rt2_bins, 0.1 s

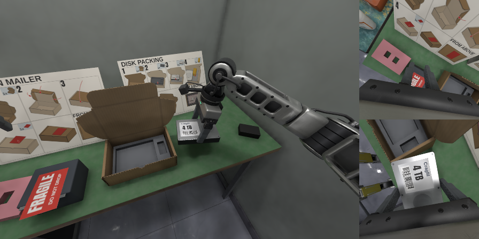R 449 -77 121, -1 22 -98, 100 5 0, 101. L 352 435 232, 27 20 -94, 58 -82 -1, 26. Base. Camera 124 -2 461, 74 -2 -68, -3 -100 0

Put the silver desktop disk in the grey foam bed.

0 123 146 128 127 128 135 56 128 128 128 128 128 128 194 128 128 128
